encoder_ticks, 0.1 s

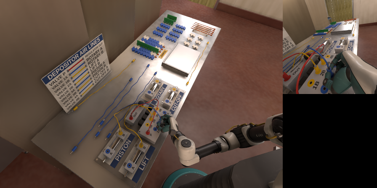R joints -21 13 109 -51 -89 153, 272 -461 899, 55 -55 -63, -64 -76 9, 2, tips 22 35 106, 19 58 108, 7 45 63, -10 43 56, -22 42 51. Torso joints 411. Base. Camera 514 -133 1688, -21 -55 -81, -96 26 7
1804,2197,3287,1464,1033,3788,2,22,35,106,19,58,108,7,45,63,-10,43,56,-22,42,51,411,0,0,2048

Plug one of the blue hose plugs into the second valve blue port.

1811,2191,3268,1465,1041,3792,0,20,58,91,24,34,90,7,45,63,-11,43,56,-21,42,51,411,0,0,2048
